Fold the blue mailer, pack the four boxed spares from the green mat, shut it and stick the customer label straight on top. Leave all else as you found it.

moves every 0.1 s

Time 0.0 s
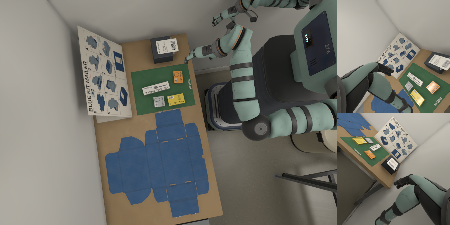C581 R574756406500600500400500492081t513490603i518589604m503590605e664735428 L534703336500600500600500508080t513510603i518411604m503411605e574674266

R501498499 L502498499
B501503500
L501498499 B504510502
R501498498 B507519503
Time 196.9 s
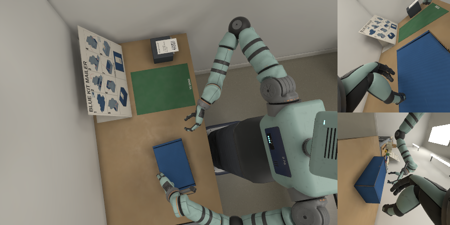C581 R527762278429565472507468406035t512515604i518563606m504563606e582712376 L502770211501600498572498431048t512487605i518419605m504434605e579751163

R497499540491512490500 L507495488504515505500t501500500i500504500m500502500
R497500540492513490500 L508495488504516505500t500501500i500507500m500501500
R497500539492513490500 L508495488503516505500i500509500
R497500539492513490500 L507495488503515505500t500496499i500503500m500501500
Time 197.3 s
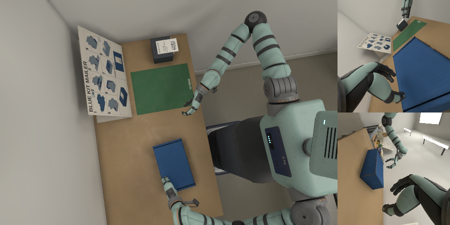C581 R525763298438574475482456412035t512515604i518563606m504563606e598712381 L505768205492600505551508414039t513485605i518428605m504436605e582752158

R497500541491514490500 L507495487504516506500t501483497i500508500m500506499
R496500541491514491500 L507496487504516506500t500501500i500503500m500499500e504502496
R496500541492513491500 L507496488503514505500i500505500m500498501e502501497
R497500541492513490500 L504497493502509502500m500497501
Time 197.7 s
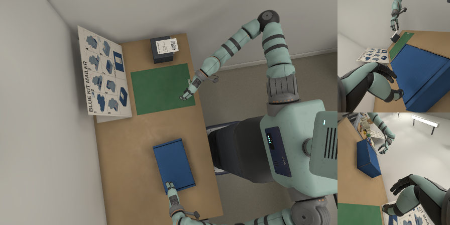C581 R523763316446581477458450424035t512515604i518563606m504563606e611712383 L508767200485598513528517406032t513481604i518434606m504437605e584752155

R497500541492514490500 Lm500499500
R497500540492514490500 L501498500500500500500
R497501540492513491500e515499500
R500502540492512497500e521513498
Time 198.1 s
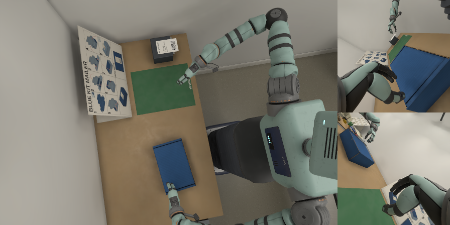C581 R522764332454585476439450439035t512515604i518563606m504563606e618710383 L508766200485598514525518405036t513484604i518436606m504436605e584752155

R504505540493512503500e527528494 L501499499
R508508540493512508500
R510509539494511512500
R510510538494511514500
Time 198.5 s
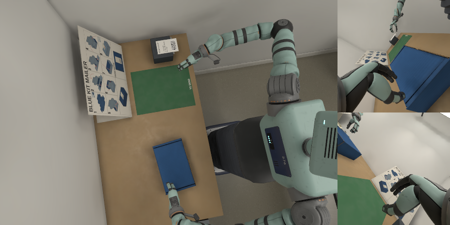C581 R524768353442578475434437459035t512515604i518563606m504563606e633726378 L508766200485598514526518405036t513484604i518436606m504436605e584752155

R510511538494511514500
R510512538494511513500
R510511538494511513500
R509510538495511513500
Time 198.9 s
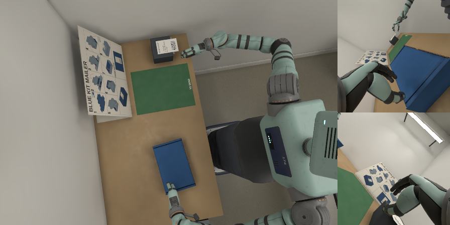C581 R527773370424561479443421476035t512515604i518563606m504563606e640746366 L508767200485598514526518405036t513484604i518436606m504436605e584752155

R506511539495510512500
R499513541494508507500
R492513540495506503500
R493507525497504501500
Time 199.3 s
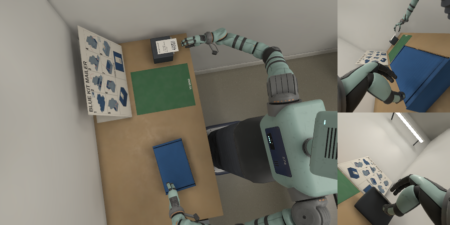C581 R526779388415550484451413490035t512515604i518563606m504563606e631755362 L508766200485598514526518405036t513484604i518436606m504436605e584752155

hold
hold
hold
hold
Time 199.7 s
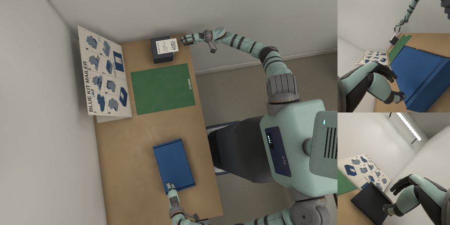C581 R525779390415550485451413492035t512515604i518563606m504563606e630755363 L508766200485598514526518405036t513484604i518436606m504436605e584752155

hold
R500498500
R500498500
L501499499
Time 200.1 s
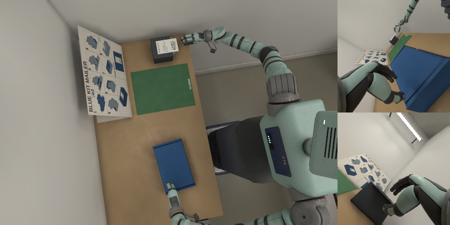C581 R525779391415550485451413492035t512515604i518563606m504563606e630755363 L508766200485598514526517405036t513484604i518436606m504436605e584752155

hold
hold
R494499498t501504500i500496500m500496500 Lt500497500i500503500m500503500
R487499497t501506500i500494500m500494500 Lt500495500i500506500m500505500
R484500496i500494500m500494500 Lm500505500
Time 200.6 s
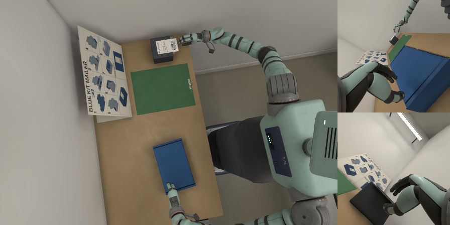C581 R522779390415550485451413492029t513518604i518560606m504560606e627755363 L508767200485598514526518405031t513482604i518439606m504439605e584752155

R484500496t500505500i500494500m500494499 Lt500496500i500506500m500505500
R485499496t500504500i500494500m500494499 Lt500499500i500502500m500502500
R487499496t500504500i500494500m500494500 Lt500493498i500506498m500502499
R492499497t500504500i500494500m500495500 Lt500499500i500501500m500502500
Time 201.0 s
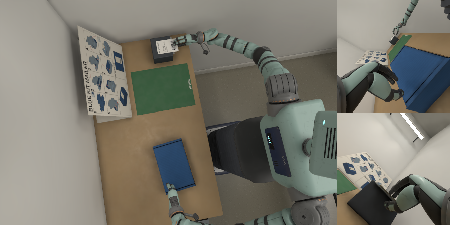C581 R515780389415550485451413492016t513524605i518553606m504552605e621757363 L508767200485598514526518405021t513478604i518444605m504443605e584752155

Rt500504500i500494500m500495500 Lt500495499i500504499
Rt500505500i500499500m499500500 Lt501487496i500509497m500505498
Rt500505500i500500499 Lt500501500i500499500m499500500
Rt500505500m500501499 Lt500505502m500499501
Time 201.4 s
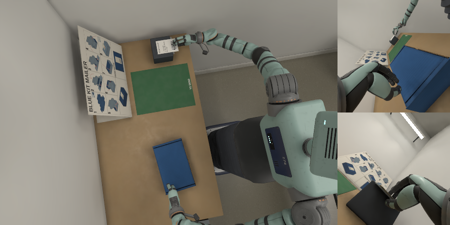C581 R514780388415550485451413491010t513529605i518551606m503551606e621757363 L508767200485598514526518405008t513470602i518451603m503447604e584752155

R501499500t500505500 Li500494502
Rt500505500
Rt499505500 Lt500501500
Rt500503499i500497499m500499500
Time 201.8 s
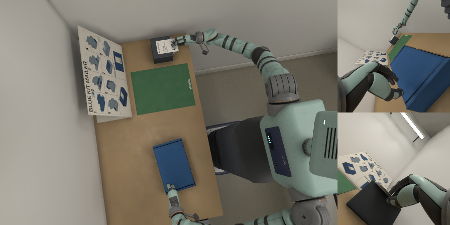C581 R514780388415550485451413491005t513534605i518551605m504552605e621757363 L508767200485598514526518405020t513477605i518445605m504444606e584752155

Rt500505497i500495498m500498499
Rt501505497i500493498m500496499
hold
Rt500504499
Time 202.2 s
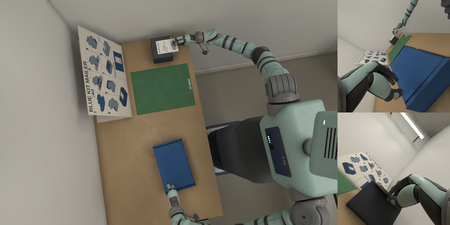C581 R514780388415550485451413491001t513537603i518550605m504551605e621757363 L508767200485598514526518405020t513477604i518445605m504444606e584752155

Rt500506498i499494498
Rt501507498i499493498m500496499
Rt501508498i499492498
Rt501508497m500495498
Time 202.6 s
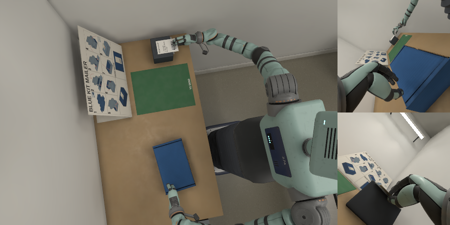C581 R514780388415550485451413491000t513538603i518550605m503551605e621757363 L508767200485598514526518405020t513477604i518445605m504444606e584752155

Rt501509497i500491497
Rt501510496i500490496m500494497
R501498500t501510495i499489495
R503488500t501511495i499488496
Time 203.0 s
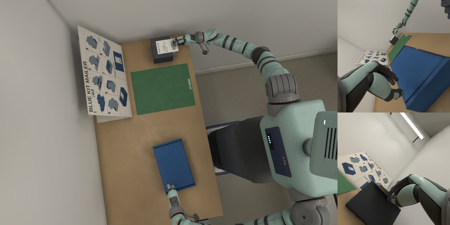C581 R514780388414550485451413491000t513539603i518549605m503550605e621756363 L508767200485598514526518405020t513477604i518445605m504444606e584752155

R505476500t501512494i499488495m501494497
R510464501t502513494
R512456500t502513494i499489496e520484509
R510456494t502514493i499489495m500495498
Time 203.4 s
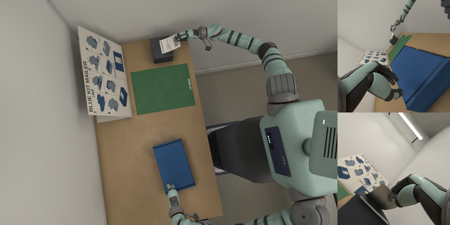C581 R517766389415550485450414492000t513540603i518547605m504548604e628751367 L508766200485598514526517405020t513477604i518445605m504444606e584752155

R506461486t502515493i499488495
R498474472500498501500t502516492i499487494m500494498
R492487460
R489493453500498500500t503518491i500486494
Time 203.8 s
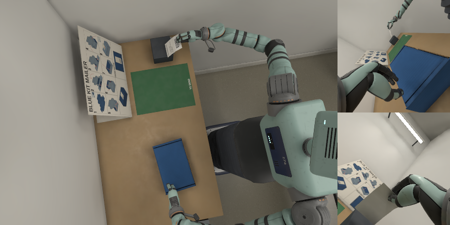C581 R517755378415550484451413491000t512540603i516547605m504548604e634748367 L508767200485598514526518405020t513477604i518445605m504444606e584752155

R488495449500498500500
R488495449500498501500t504520490i500484493m500493497
R489496450500497501500t504520489i499484492
R488496450500497500500t503521488i498483492m500492496
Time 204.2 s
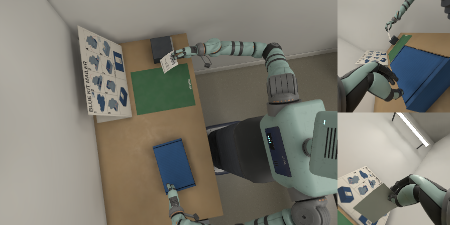C581 R511754355415550482451413489000t513540603i522545605m504549605e631752365 L508767200485598514526517405020t513477604i518445605m504444606e584752155

R488496449500497500500t503523487i494485492m500490495
R488496449
R488496450500498500500t506524486i497483491m501489494
R488495450500497500500
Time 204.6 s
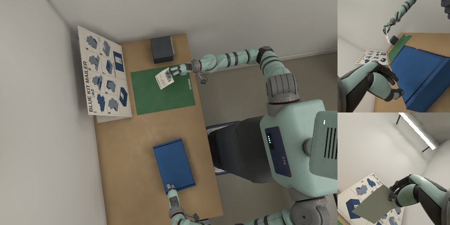C581 R505753333416550479452413488000t512540603i521545604m503549605e624757363 L508767200485598514526517405020t513477604i518445605m504444606e584752155

R489495449500497500500
R489496450500498500500
R489496450500498500500e469510490
R492496449500498500500e470510488
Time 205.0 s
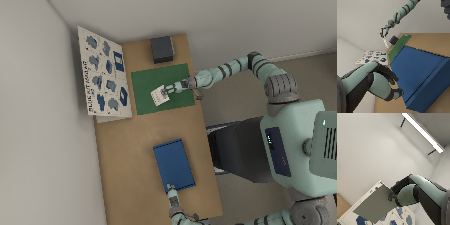C581 R500751310416550477452413487000t511540603i519545604m504549605e611762358 L508767200485598514526517405020t513477604i518445605m504444606e584752155

R496497450500498500500e474513482
R502498450
R508499449t507524486
R511500449
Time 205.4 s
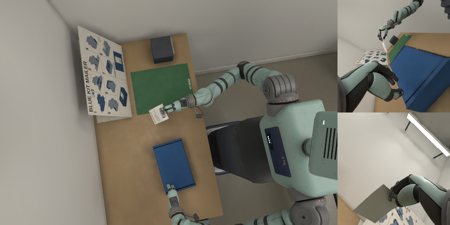C581 R500751288417550476452413486000t512540603i519546604m504549605e603770347 L508767200485598514526517405020t513477604i518445605m504444606e584752155

R512500449
R512501449e493515463
R511501449
R511501450 L501499500
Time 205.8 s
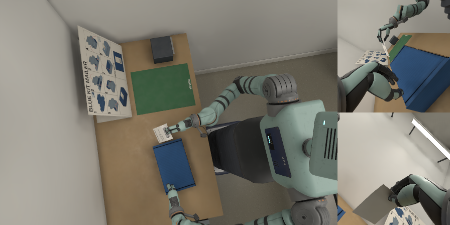C581 R505752265417550476452413486000t512540603i519546604m504549605e601777329 L508767200485598514526518405020t513477604i518445605m504444606e584752155

R512501450e497509459
R512500449t508524486i497482491e489504468
R511501451e481499477
R509501458e478496483
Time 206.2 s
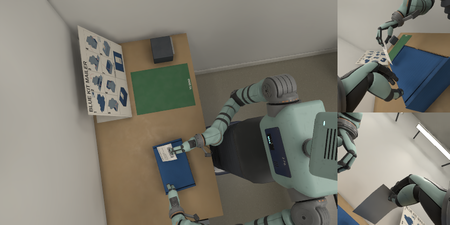C581 R510753242417550476452413486000t512540603i519546605m504549605e597779313 L508767199485598514526518405020t513477604i518445605m504444606e584752155

R508502464e479496485
R507502470e483496486
R506501476e490497485
R504500486
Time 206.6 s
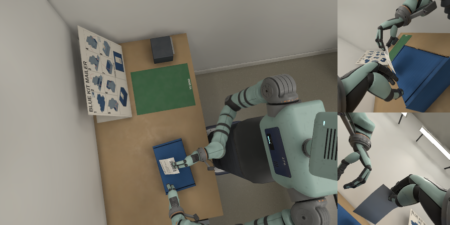C581 R512754228417550476453413486000t512540603i518546605m504549605e590778306 L508767199485598514526518405020t513477604i518445605m504444606e584752155

hold
hold
hold
hold
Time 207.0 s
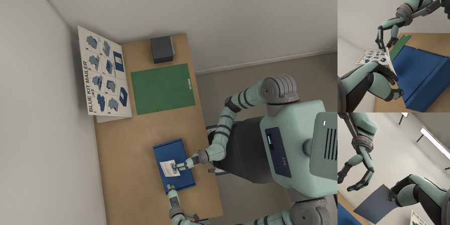C581 R513755227417550475452413486000t512540603i518546605m504549605e590778305 L508767199485598514526518405020t513477604i518445605m504444606e584752155

Rt509523486i498482490m500489494
R501500502
hold
R501499502
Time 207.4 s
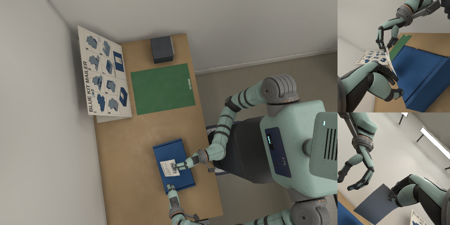C581 R513755227417550475452413486000t512540603i518546605m503549604e590778306 L508767199485598514526518405020t513477604i518445605m504444606e584752155

hold
hold
R502504501496503499500
R503510502493507498500
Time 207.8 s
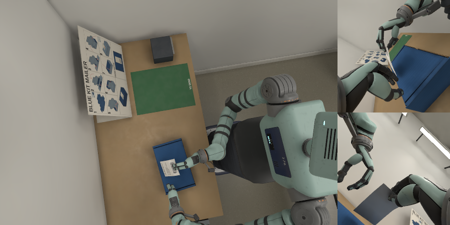C581 R513756228417550476451413489000t513540602i518546605m503548604e592778305 L508767199485598514526518405020t513477604i518445605m504444606e584752155

R507512503495505498500
R512513503 L501498502
R513514504500500498500 L498500511498500500500
R512515505501500496500 L496501520496499499500
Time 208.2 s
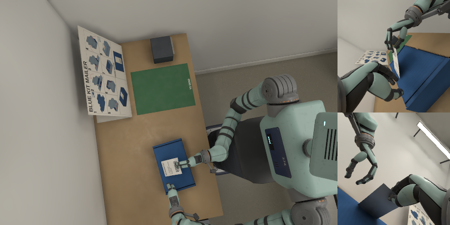C581 R517762229417551477449414494000t513540602i518546605m503548604e598780304 L507767201485598513526517405020t513477604i518445605m504444606e583752156

R511516505502500496500 L495502524495499498500
R509517503502500496500 L495502525495499499500
R506516502501500496500e504501503 L495503524495499499500
R504513501e501501503 L496503523496500499500
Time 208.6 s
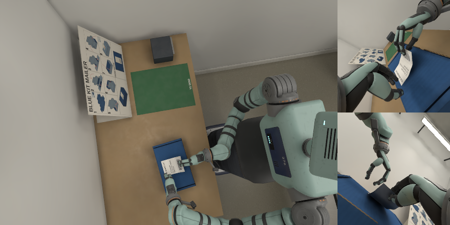C581 R521770230421557479443418493000t513540602i518546605m503548604e602780306 L505769211488599505528509404020t513477604i518445605m504444606e578750162

R502509501500500498500e501500501 L496505522496500499500
R501505500500500498500 L496506522496499499500
L496507523496499500500
R501500501 L496507521497500500500
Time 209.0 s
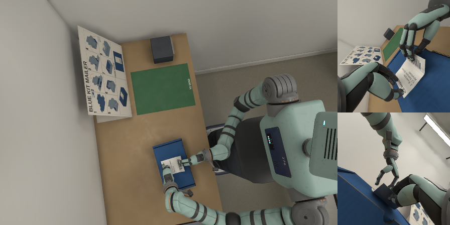C581 R521774230422559479442419492000t513540602i518546605m503548604e603780306 L502772221489599499528502404020t513477604i518445605m504444606e574749169

L498503512498500500500
L501500504
hold
hold
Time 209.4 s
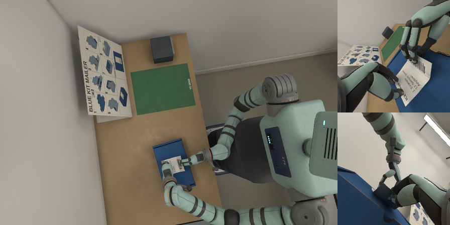C581 R521774230422559479442419492000t513540602i518546605m503548604e603780307 L502774224490599497528500404020t513477604i518445605m504444606e573749171

hold
hold
R501498499
hold
hold
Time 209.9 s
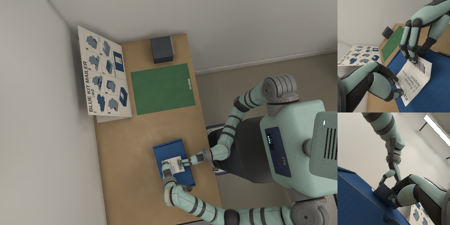C581 R521774230422559479442419492000t513540602i518546605m503548604e603780306 L502774224489599497528501404020t513477604i518445605m504444606e573749171

hold
Rt505512495i499490496m500494498 L503502502
Rt501500500i500499500m500499500 L505505503500499500500
Rt500499500i500501500m500501500 L504506502
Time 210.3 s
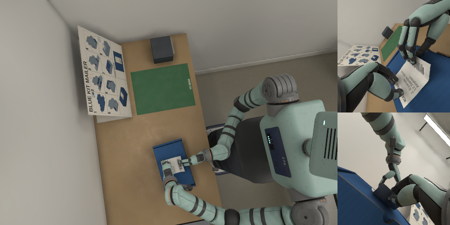C581 R521774230422559479441419492000t512539603i518547605m503549605e603780306 L502775225490599497529500404020t513477604i518445605m504444606e574750171

Rt500499500i500502500m500502500 L502505501
Rt500498500i500502500m500502500
Rt500498500i500503500m500503500 L501503500
Rt501489501i500505500m500505500
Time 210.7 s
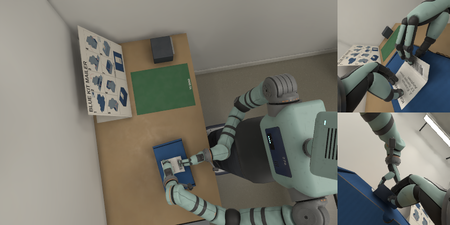C581 R521774230422559479442419492001t512537603i518550605m503551605e603780306 L503776225489599498529501404020t513477604i517445605m504444606e574750172

Rt501486501i500503500m500503500 Li501498501
Rt501485501i500502500m500501500
Rt502489500i500501500
Rt502493500
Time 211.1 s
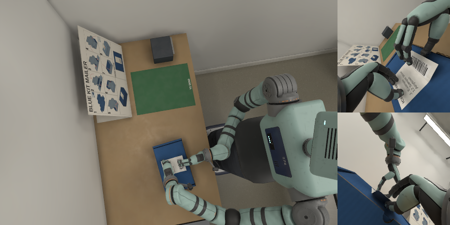C581 R521774230422559479442419492019t512522604i518553605m503554605e603780306 L503776225489599498529501404020t513478604i518446605m504444606e574750172

Lt500499501
Rt502499500 Li501497501
Rt502500501 Lt500498500
Li500497501
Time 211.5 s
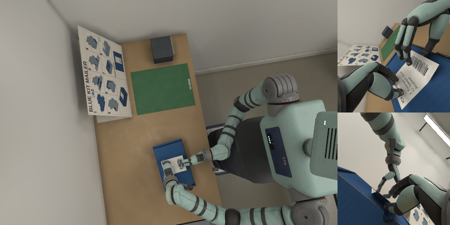C581 R521774230422559479442419492021t512521604i518553605m503554605e603780306 L503776225489599497529501404019t513477605i518445605m504444606e574750172

Rt502501501
Rt503502501
R502497500t503503500
R504496501 Li500496501
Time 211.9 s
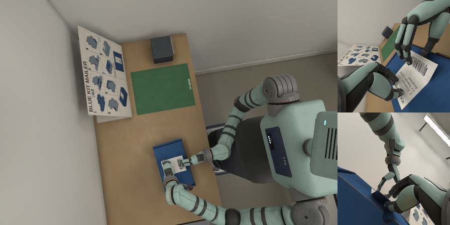C581 R522773230422559479442419492019t514523605i518553605m503554605e603780306 L503776225489599498529501404019t513477605i518445605m504444606e574750172

R508493502t501503500
R510491503t499502500
R513492504501500499500t498501500
R516493505502499497500 Li501496500
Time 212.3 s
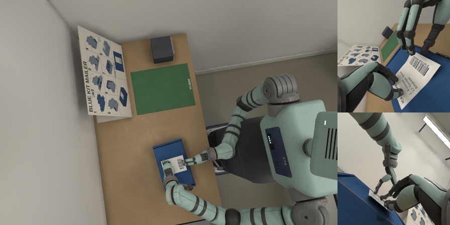C581 R527770231423560479440420491016t513525605i518553605m503554605e606781307 L503776225489599498529501404019t512476605i517445605m504444606e574750172

R519497506503497495500 Lt500500499
R521503507505496492500
R522507507506496490500e512500510 Lt500501500i500496501
R522509507506495489500
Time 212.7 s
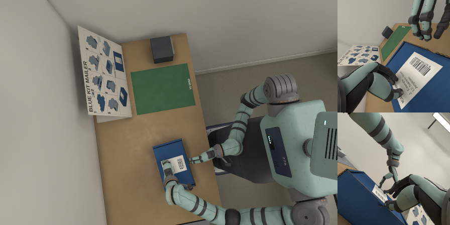C581 R536773234432571480432429482016t513525605i518553605m503554605e612781311 L503776225489599498529501404019t513477604i518445605m504444606e574750172

R515506505504496493500 Lt500499500i500498500m500501499
Lt501494499i500502500m500502499
R501499500501500499500 Lt501490498i500505499m500503499
R500499500 Lt501489497i500506499m500503499
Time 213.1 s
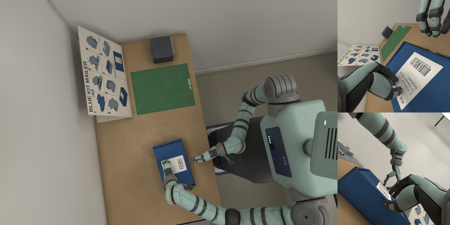C581 R539774235436575480429433478016t513525605i518553605m503554605e614781313 L503776225489599498529501404011t513470603i518446604m504447604e574750172

Lt501494498i500504499
Lt499508502i500498501m500497501
Lt499510503i500496502
hold
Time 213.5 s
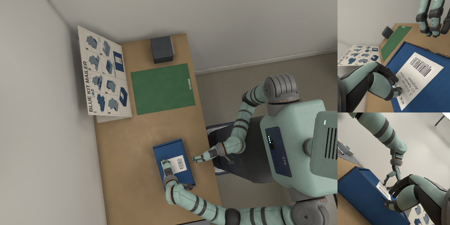C581 R539774235436575480429433478016t513525605i518553605m503554605e614781313 L503776225489599498529501404015t513474604i517446605m504445605e574750172

R500499499 Lt500505501
Li500496501
Lt500503500
hold
Lt500503501i501495501
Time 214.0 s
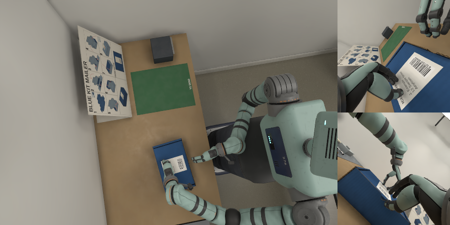C581 R539774235436575480429433478016t513525605i518553605m503554605e614781313 L503776225489599498529501404019t512477604i517446605m504444605e574750172

R500503500
R499514500499501500500
R498523500
R497524500 Li500495501
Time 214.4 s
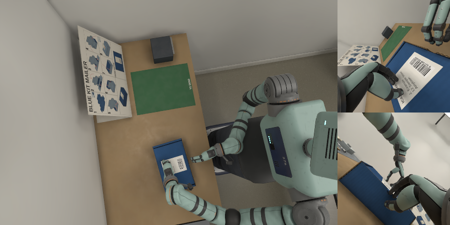C581 R538780235436574480429433479016t513525605i518553605m503554605e615781314 L503776225489599498529501404019t513476605i518445605m504444605e574750172

R497520499
R497512499e495500502
R496504499
R497501499 Li501494501
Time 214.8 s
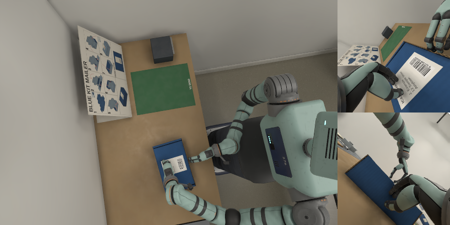C581 R536787234436574480429433479016t513525605i518553605m503554605e614781314 L503776225489599497529501404019t513476605i518445605m504444605e574750172

R498500500 L502503502t500503500
L505504506
L511504510t501503500
L519504512i500494502e510512502
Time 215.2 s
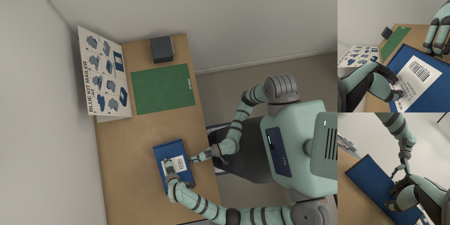C581 R536787234436574480429433479016t513525605i518553605m503553605e613781314 L506776228489599497529501404023t511480604i518444605m504444605e575751172

Rm500501501 L525504512e513515500
R501499500 L528504510t502499501e514514497
L528504508t501498500i501496501e514513496
L525505507t500497500i502497501
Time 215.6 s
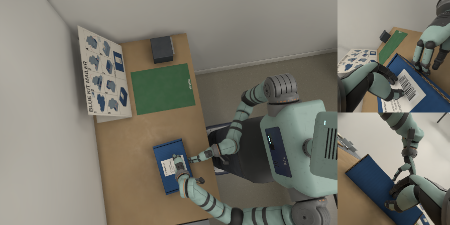C581 R536787234436574480429433479016t513525605i518553605m503553605e613781314 L517776232489599498529501404023t513479605i517441606m504444605e581757171

L521502506i502499500
L513494502
Rm501501500 L500488496i501500500
L480487486i500502499
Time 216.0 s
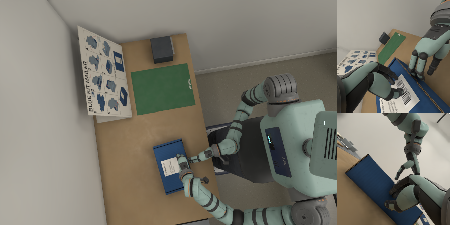C581 R536787234436574480429433479016t513525605i518553605m504553605e613781314 L519773231489599497529501404021t513477605i519441606m504444605e582757169

L465491479i499503499
L461497477i499503499
L467503481500500500500
Rm499501500 L483510490e496498508
